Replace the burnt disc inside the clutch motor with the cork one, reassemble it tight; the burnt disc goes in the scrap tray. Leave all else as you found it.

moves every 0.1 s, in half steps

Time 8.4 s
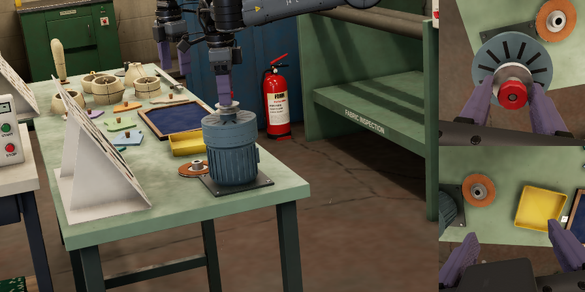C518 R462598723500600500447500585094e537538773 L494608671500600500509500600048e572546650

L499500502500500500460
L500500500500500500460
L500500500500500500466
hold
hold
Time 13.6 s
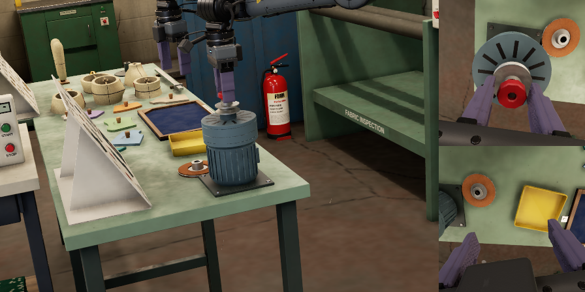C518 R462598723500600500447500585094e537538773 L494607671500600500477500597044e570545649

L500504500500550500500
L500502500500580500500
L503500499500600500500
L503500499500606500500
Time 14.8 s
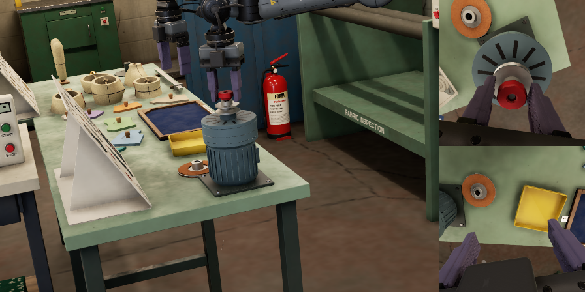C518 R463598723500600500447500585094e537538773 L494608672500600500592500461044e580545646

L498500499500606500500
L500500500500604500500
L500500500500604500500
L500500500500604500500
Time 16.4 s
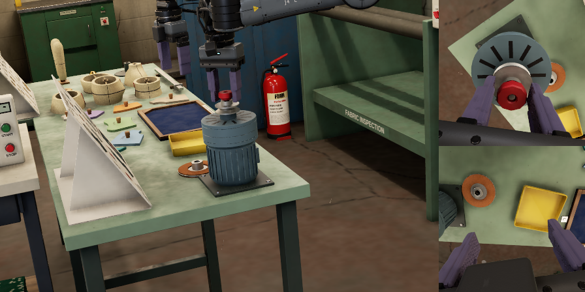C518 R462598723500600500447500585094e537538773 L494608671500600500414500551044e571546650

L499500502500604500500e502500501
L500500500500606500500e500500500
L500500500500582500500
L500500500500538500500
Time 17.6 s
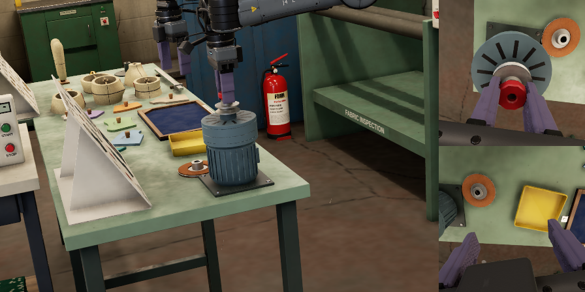C518 R463598723500600500447500585094e537538773 L494608671500600500475500597032e570545650

L500498500500492500490
L500496500500476500500
L500494500500450500500
L500494500500420500500
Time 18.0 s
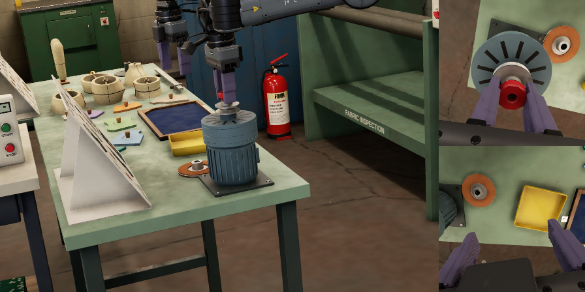C518 R462598723500600500447500585094e537538773 L494608672500600500456500590032e572546650

L500494500500400500500
L500494500500394500500
L500494500500392500500
L500494500500392500500
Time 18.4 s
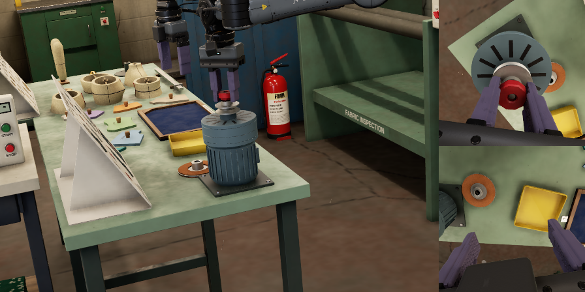C518 R462598723500600500447500585094e537538773 L494608672500600500405500532032e577545649

L500494500501392498500
L500494500503392499500
L500494500502394501500
L500494500502392501500
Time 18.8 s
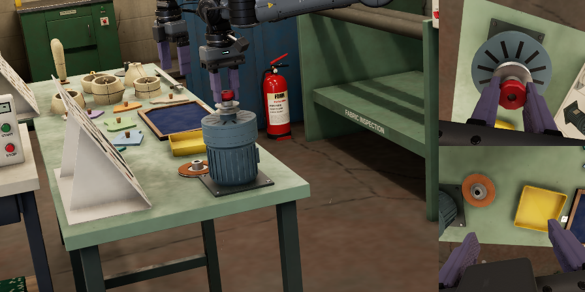C518 R462598723500600500447500585094e537538773 L494608672500600500412499453032e580545648

L500494500503392499500
L500494500502392501500
L500494500502394501500
L500494500502394501500
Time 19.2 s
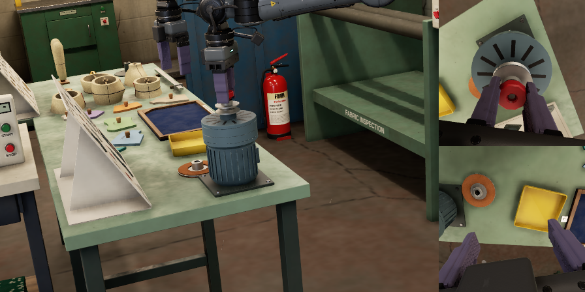C518 R462598723500600500447500585094e537538773 L494608671500600500474500403032e581545646

L500494500502392501500
L500494500502392501500
L500494500502392501500
L500494500502392501500
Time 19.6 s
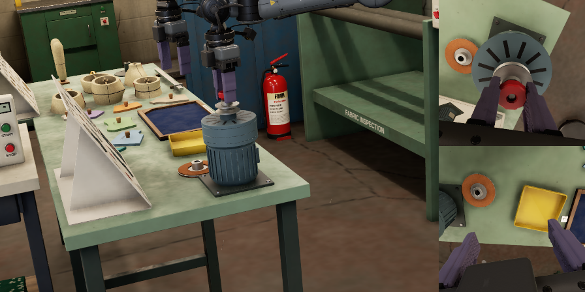C518 R462598723500600500447500585094e537538773 L494608671500600499553500415032e580545646

L500494500502392501500
L500494500502394501500
L500494500502394501500
L500494500502394501500
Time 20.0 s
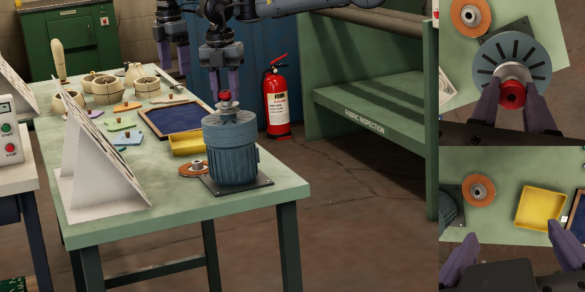C518 R462598723500600500447500585094e537538773 L494608671500600500598500482032e577545646

L500494500502394501500
L500494500502394501500
L500494500502394501500
L500494500502396501500
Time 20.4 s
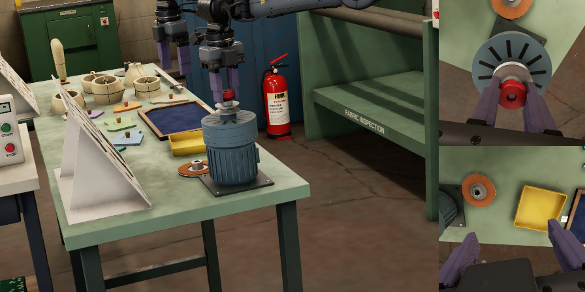C518 R462598723500600500447500585094e537538773 L494608671500600500580500560032e572546648

L500494500502396501500e487500501
L500494500500394500500e500500496
L500494500500394500500e500500496
L500494500500394500500e495500496
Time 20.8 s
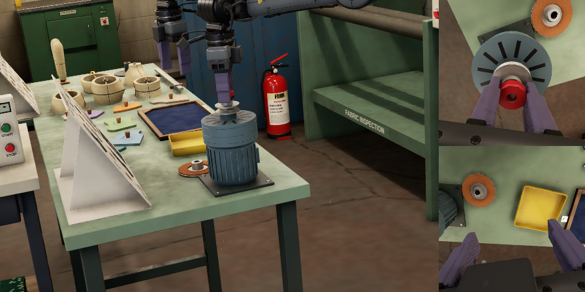C518 R463598723500600500447500585094e537538773 L494607672500600500511500599032e571545649

L500494500500420500500
L500494500500462500500
hold
hold
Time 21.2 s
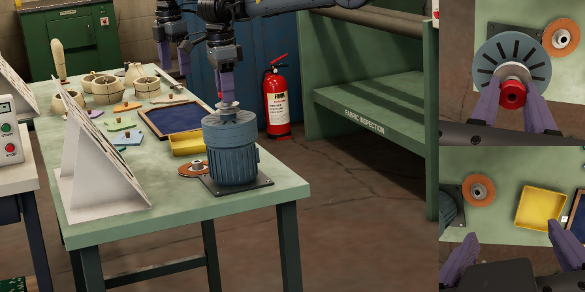C518 R462598723500600500447500585094e537538773 L494607672500600500474500597032e570545649

L500494500500502500512
hold
hold
hold
hold
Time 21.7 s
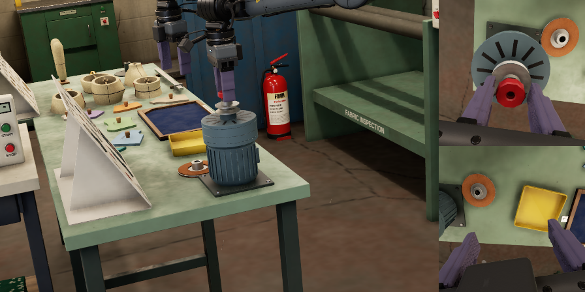C518 R462598723500600500447500585094e537538773 L494607672500600500475500597044e569545649

hold
L500502500500502500500
L500504500500516500500
L500504500500534500500
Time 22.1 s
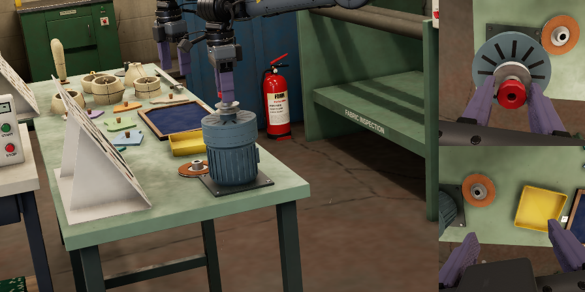C518 R462598723500600500447500585094e537538773 L494607672500600500483500599044e570545649

L500502500500564500500
L501502498500592500500
L503502499500604500500
L502500501499606502500
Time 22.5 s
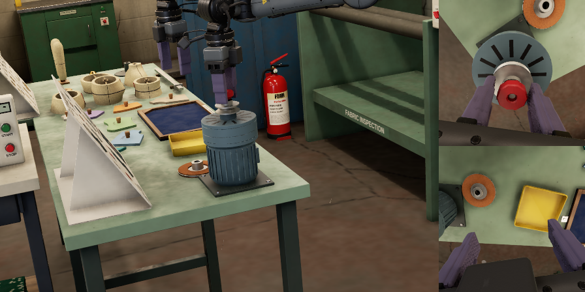C518 R463598723500600500447500585094e537538773 L494608671500600500551500586044e574545647

L500498500501606503500
L500500500500606500500
L500500500500604500500
L498500499500604500500
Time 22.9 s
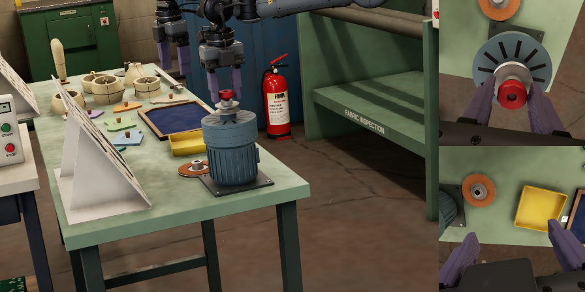C518 R462598723500600500447500585094e537538773 L494607671500600500598500521044e578545646

L500500500500604500500
L500500500500604500500
L500500500502606501500
L500500500502606501500
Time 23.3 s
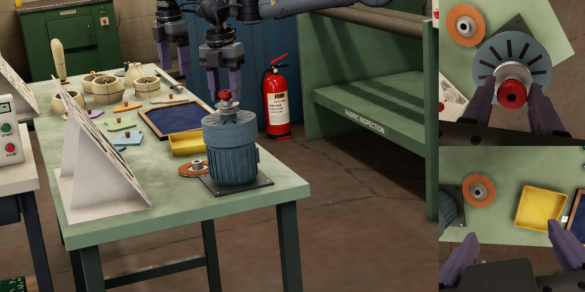C518 R462598723500600500447500585094e537538773 L494608671500600500582500443044e581545647

L500500500500606500500
L500498500500606500500
L500498500500604500500
L499500502499604502500
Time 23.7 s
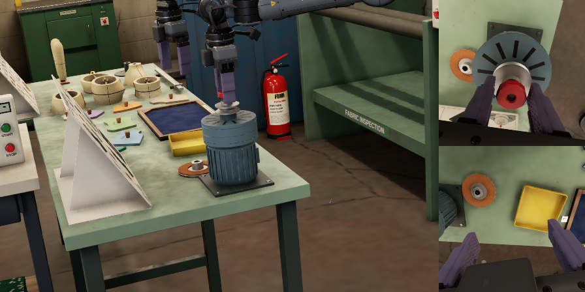C518 R463598723500600500447500585094e537538773 L494607671500600500515500401044e581545647

L500500500499606502500
L500500500500606500500
L500500500500604500500
L500500500500604500500
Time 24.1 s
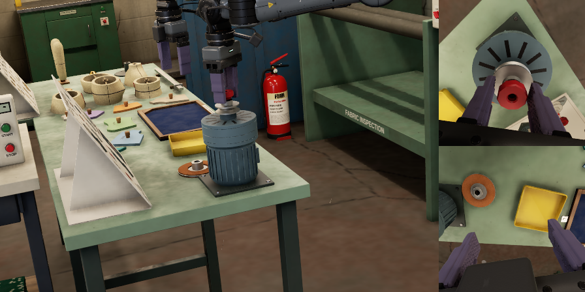C518 R462598723500600500447500585094e537538773 L494607671499600500438500422044e580545648

L500500500498606499500
L499500502498606499500e474504512
L498500499500604500500
L501500498500604500500
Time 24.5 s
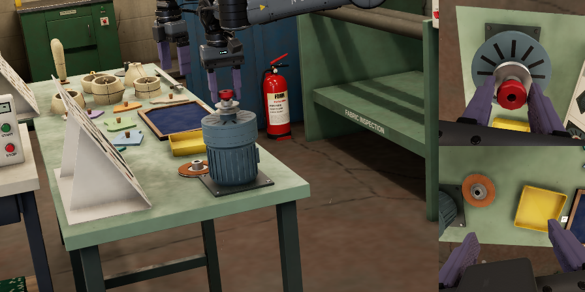C518 R462598723500600500447500585094e537538773 L494607671499600500400499492044e575546650

L500500500500606500500
L500500500500606500500e483498504
L499500502500606500500e492498504
L502500501498604499500e497500501
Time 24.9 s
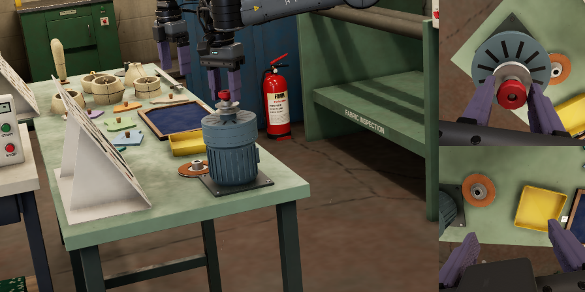C518 R463598723500600500447500585094e537538773 L494607672500600500426499567044e572546650

L500500500498604499500e499500502
L500500500500598500500e499500502
L500500500500562500500
hold
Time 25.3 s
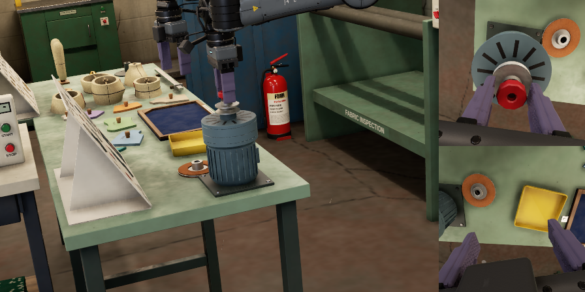C518 R463598723500600500447500585094e537538773 L494607672500600500475500597044e571546651

hold
L501500498500500500460
L500500500500500500460
L500500500500500500460
hold
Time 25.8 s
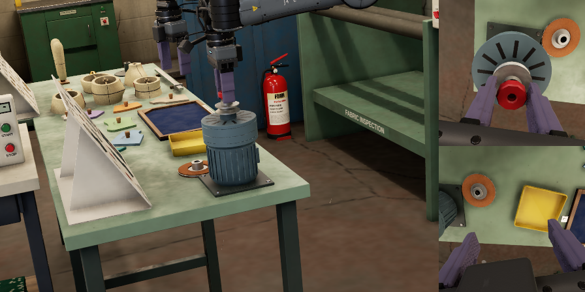C518 R462598723500600500447500585094e537538773 L494607671500600500475500597034e571546651

L500500500500500500460
hold
L500500500500496500500
L500498500500484500500
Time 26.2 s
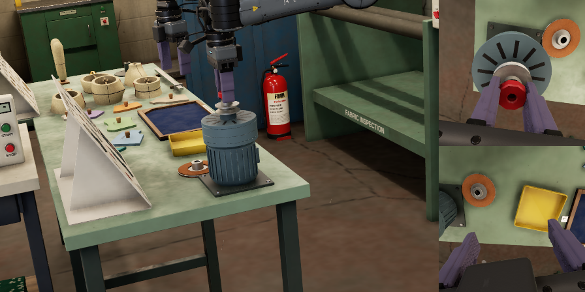C518 R462598723500600500447500585094e537538773 L494607671500600500472500596032e571546651

L500496500500466500500
L500496500500434500500
L500496500500408500500
L500496500502396501500
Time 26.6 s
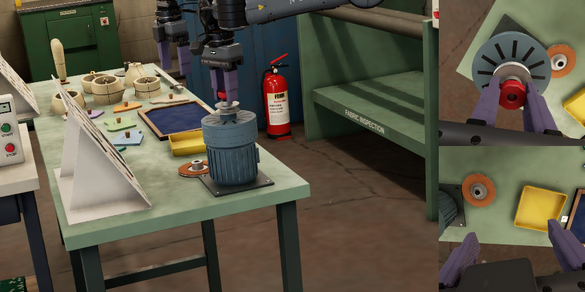C518 R463598723500600500447500585094e537538773 L494607671500600500426500567032e574546650

L500496500502392501500
L500496500500392500500
L500496500502392501500
L500496500502394501500
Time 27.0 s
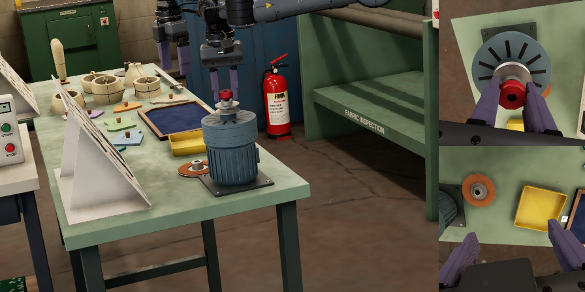C518 R462598723500600500447500585094e537538773 L494607671500600500400500491032e579545649

L500496500502394501500
L500496500502394501500
L500496500502394501500
L500496500502394501500
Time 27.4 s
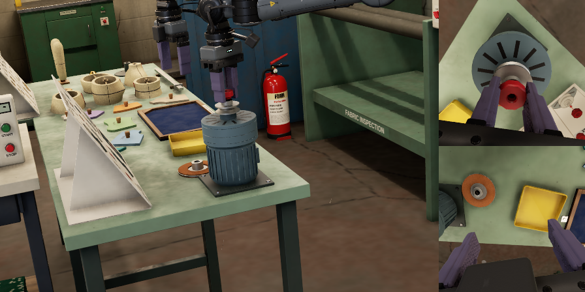C518 R462598723500600500447500585094e537538773 L494607671500600500439500421032e581545647

L500496500502394501500
L500496500502394501500
L500496500502394501500
L500496500502396501500
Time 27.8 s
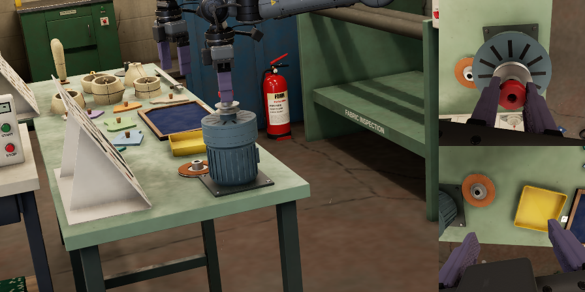C518 R462598723500600500447500585094e537538773 L494607671500600500516500401032e581545646

L500496500502396501500
L500496500502394501500
L500496500502394501500
L500496500502394501500
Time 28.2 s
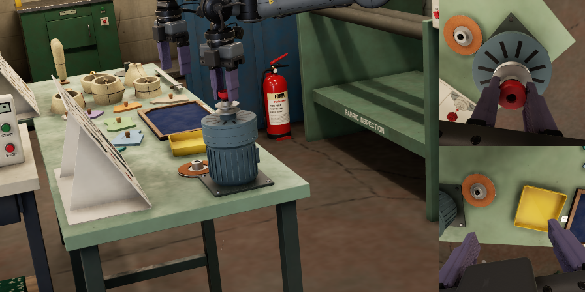C518 R462598723500600500447500585094e537538773 L494607672500600500583500444032e579545646

L500496500502394501500
L500496500502396501500
L500496500502394501500
L500496500502394501500
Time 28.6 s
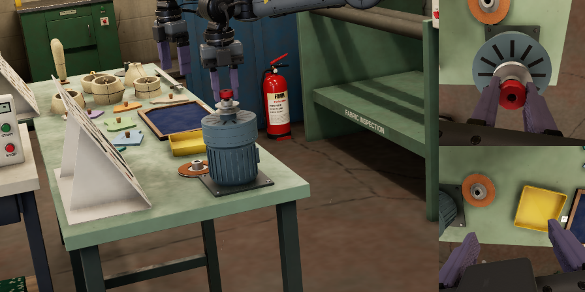C518 R462598723500600500447500585094e537538773 L494607672500600500597500523032e575546646

L500496500502396501500
L500496500502396501500
L500496500502394501500e485500501
L500496500500394500500e497500497
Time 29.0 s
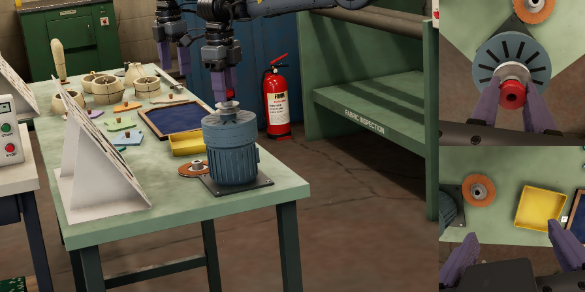C518 R462598723500600500447500585094e537538773 L494607672500600500550500586032e570546647

L500496500500394500500e501498498
L500496500502394501500e496500499
L500496500500402500500e493502495
L500496500500440500500
